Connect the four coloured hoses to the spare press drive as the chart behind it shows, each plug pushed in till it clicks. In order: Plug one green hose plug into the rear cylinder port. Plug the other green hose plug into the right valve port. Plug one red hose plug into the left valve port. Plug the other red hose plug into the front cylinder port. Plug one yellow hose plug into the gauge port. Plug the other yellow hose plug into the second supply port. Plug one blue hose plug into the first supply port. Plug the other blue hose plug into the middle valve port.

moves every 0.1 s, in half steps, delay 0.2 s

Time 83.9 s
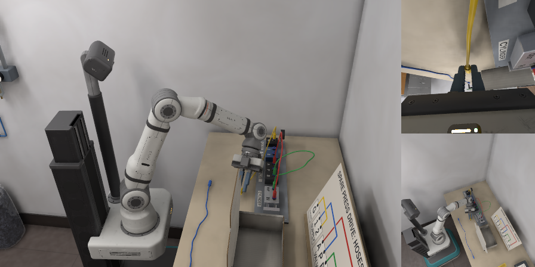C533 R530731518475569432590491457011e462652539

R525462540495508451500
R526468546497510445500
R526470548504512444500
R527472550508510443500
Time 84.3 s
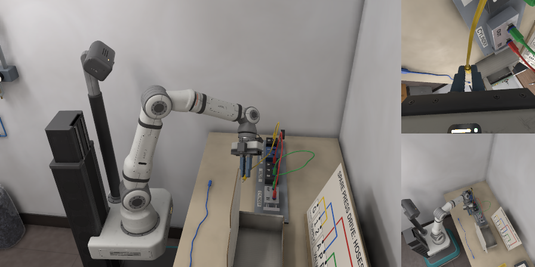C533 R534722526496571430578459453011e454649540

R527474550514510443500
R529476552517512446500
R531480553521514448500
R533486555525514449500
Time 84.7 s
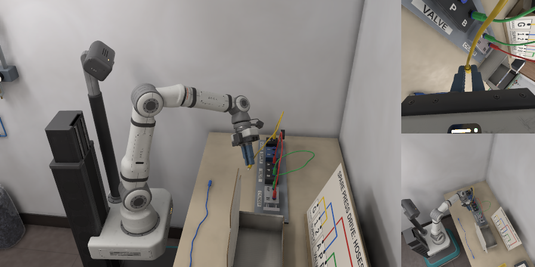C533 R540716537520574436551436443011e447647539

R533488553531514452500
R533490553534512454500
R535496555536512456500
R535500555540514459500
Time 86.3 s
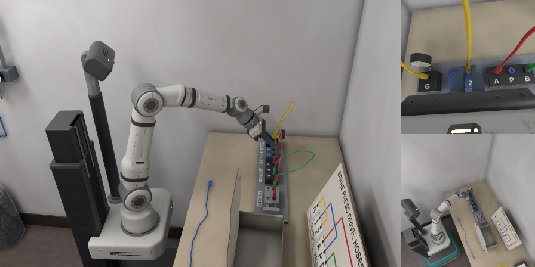C533 R568720570567573490484501401011e448648540

hold
hold
hold
R496506499
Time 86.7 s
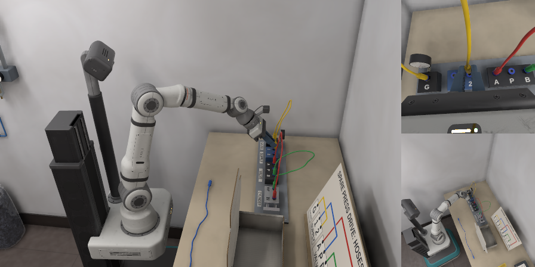C533 R568720570567573489484500401011e448648540

R494514499
R496518499
R498520500502500502500
R500518500
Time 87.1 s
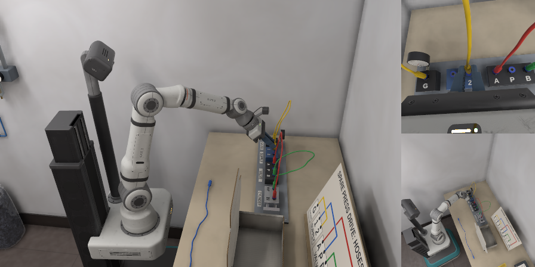C533 R567723570567573489484500401011e448648540

R500514500
hold
hold
hold
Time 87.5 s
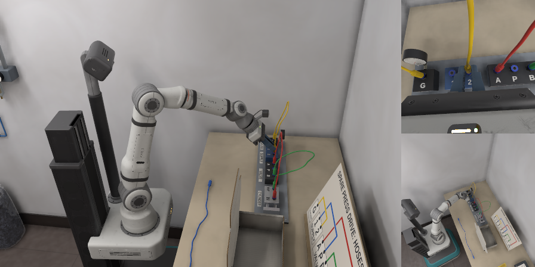C533 R567724570568573490484501401011e449648541

R498516500
R500522500499500504500
R500528500499500506500
R500532500501500508500
R500536498
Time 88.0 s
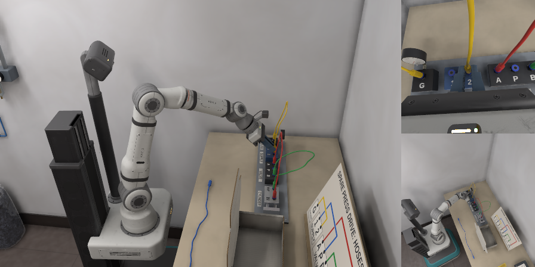C533 R568725570568573490484501401011e449648541

R500538498
R500534500499500508500
R500536500
hold
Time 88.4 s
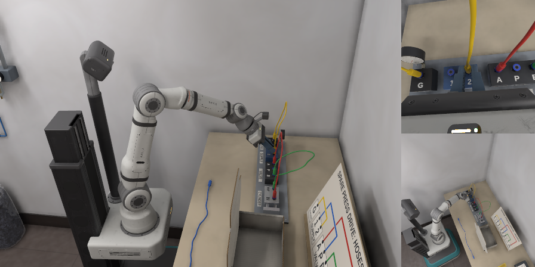C533 R568727570568573491485501401011e450648541

hold
R500526500
R500514500501500506500
R498504500499500504500
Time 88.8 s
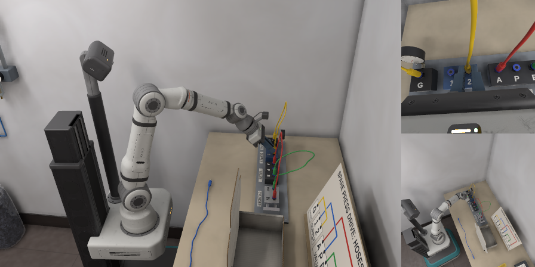C533 R568727570568573490485501401011e450648541

R498494500500500502500
R498492500500500500500
hold
hold
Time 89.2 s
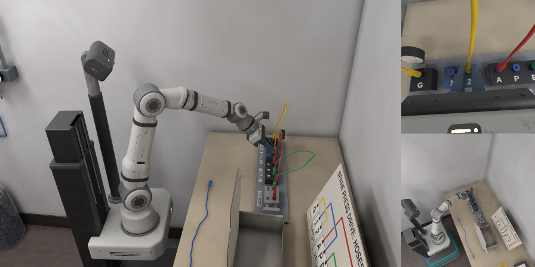C533 R568727570567574490485501401011e449648541

R498490500500500498511
hold
hold
hold
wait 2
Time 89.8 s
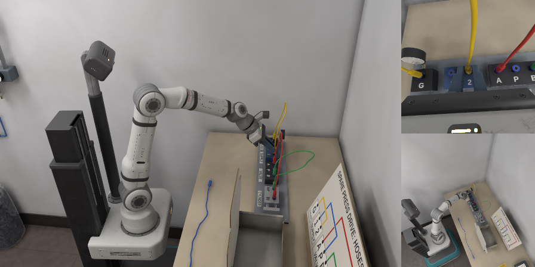C533 R567725570567573490485501401022e449648541

R494502499500502500500
R473494504506504501500
R451484505514504500500
R441480500527508498500
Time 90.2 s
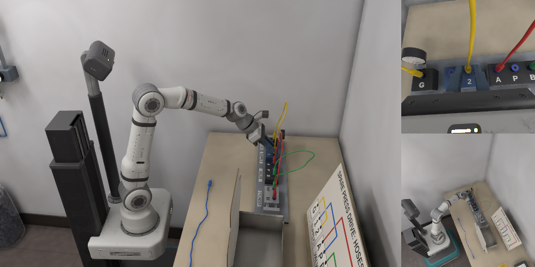C533 R566725570567573490484501401022e447647540

R443486490536514499500
R450492479546518502500
R458494470552520507505
R462498465553520511500
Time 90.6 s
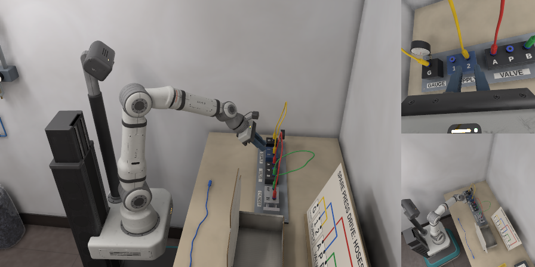C533 R555722569567574501476523406022e434645534

R462498465552522515500
R458498464552522517500
R456500464550522521500
R451500461549522525500
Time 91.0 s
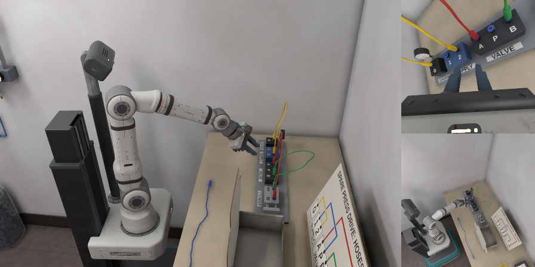C533 R546722562562576520460553426027e423644530

R449500459549522527500
R445502456548522531500
R441504456546522534500
R438504451542522536500
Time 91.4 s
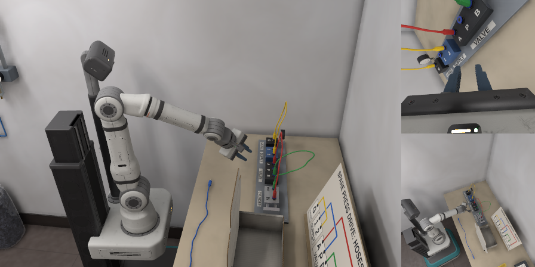C533 R535721553554575538439566456027e416645530

R436504449539520538500
R434508449539520542500
R432508448536520545500
R429508446532518549500
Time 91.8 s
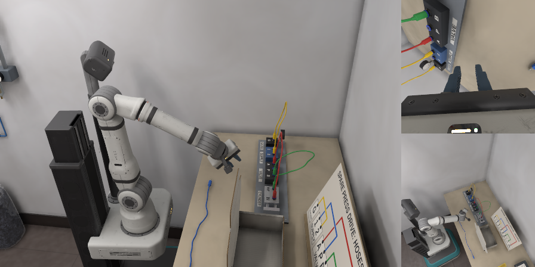C533 R522722543541573555418556486027e415645533

R431510446528516548500
R436510451524514546500
R441508456518512543500
R451506463513508538500
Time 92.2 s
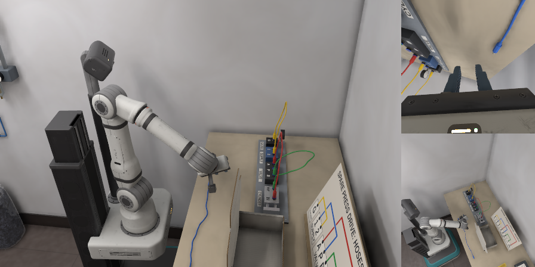C533 R508723531525570567404527508027e420645533

R460506470510506532500
R476506481504504519500
R491502493501500508500
hold
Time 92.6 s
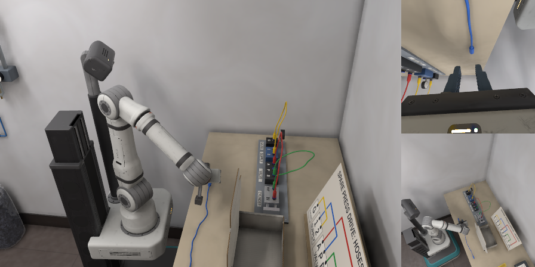C533 R498725524513567573401501516027e423644531

hold
R503520521
R507538539498500500500
R507546549
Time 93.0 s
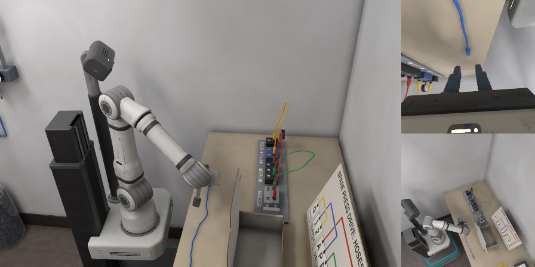C533 R498725524512568573401500516027e424644531

R506544547498498500500
R505544539
R504540527
R502532516
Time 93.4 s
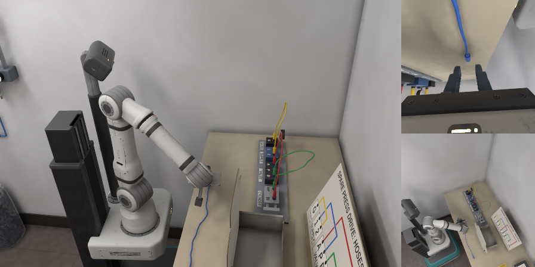C533 R499735534511568572401500515027e425644530

R501524510
hold
R500504502
hold
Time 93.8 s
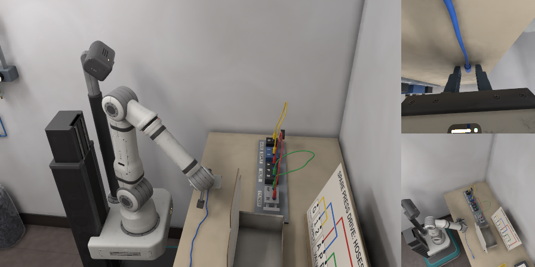C533 R500741537511568572401500515027e427644529

hold
R500504502500500502473
hold
hold
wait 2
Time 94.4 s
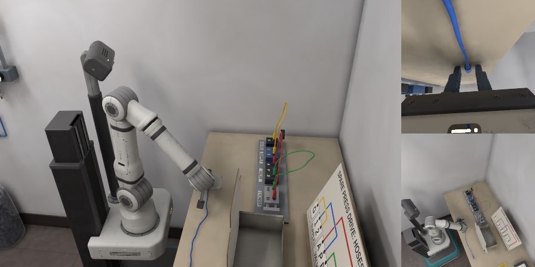C533 R500741537511568572401500515019e428644529

hold
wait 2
R498492500498500498500
R498472498499498494500
R504448499496496487500
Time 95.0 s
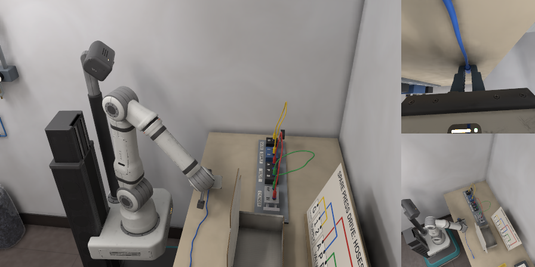C533 R500741537511568572401500515011e427644529

R516434504493494477500
R531440522490490466500
R549460543485486460500
R563478559480484455500
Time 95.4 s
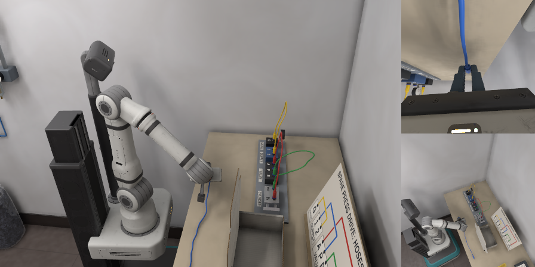C533 R502730538518569570402514511011e417645534

R567484568476484450500
R571486568473482450500
R571486568468482451500
R572486564464482455500
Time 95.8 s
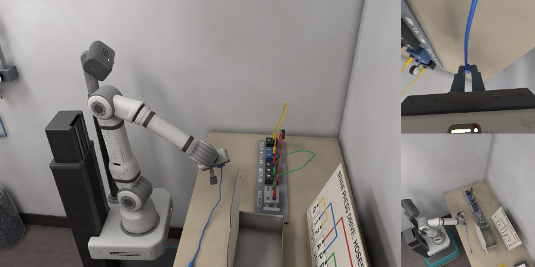C533 R515725551533571562411546495011e412645532

R569486560462482456500
R567488554459480460500
R566488549455480464500
R565488545452482465500
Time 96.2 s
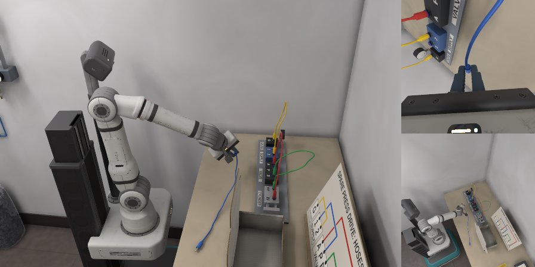C533 R530722564549573548433567468011e416645529

R561488539452482469500
R560486534451480473500
R559486528449480477500
R555488524446480483500
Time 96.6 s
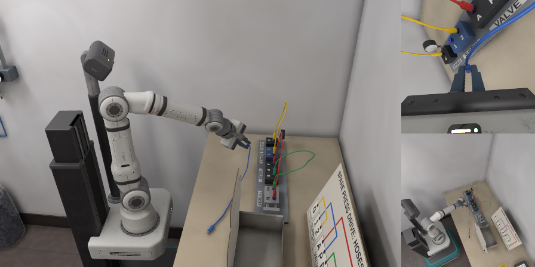C533 R543720573561574530455563437011e425644530

R554490519443480486500
R550490515445482490500
R547490512448484493500
R545496510456486498500
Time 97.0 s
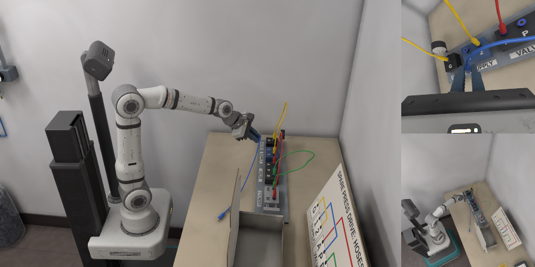C533 R555717578567574510473536411011e437645536

R546508506462488501500
R544516500471490502500
R539522495482494502500
R527518496490496501500
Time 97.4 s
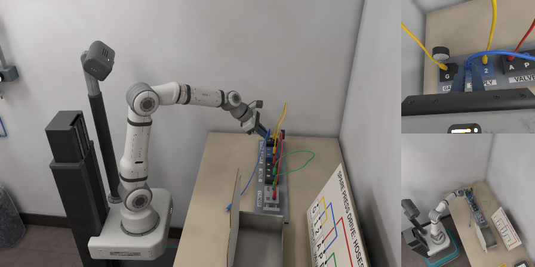C533 R565717580567574493482507402011e448648542

R512510498
hold
hold
hold
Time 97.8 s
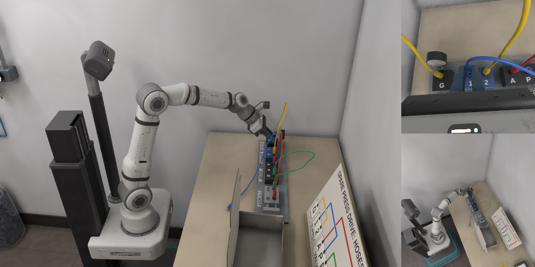C533 R570721580567573490485500401011e452649544

R496506499498500498500
R494512499
R496516499498500498500
R498518498
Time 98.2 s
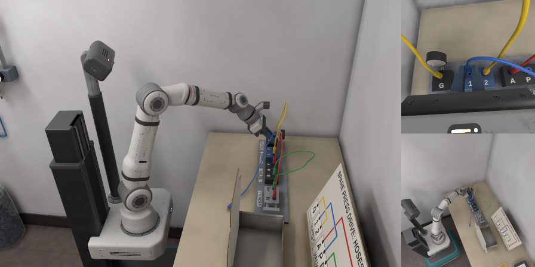C533 R569722580568573489485500401011e452649544

R498518500
R500514500
R498512500
hold
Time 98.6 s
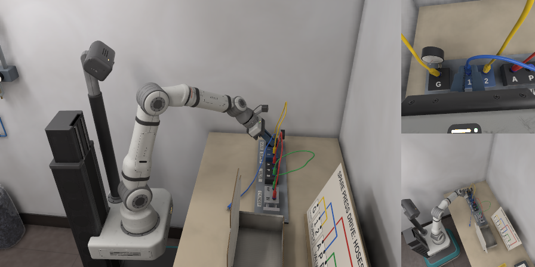C533 R569724579569572489484500401011e452649545

R498508500
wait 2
R500516500
R500522500499500504500
R500528500499500506500
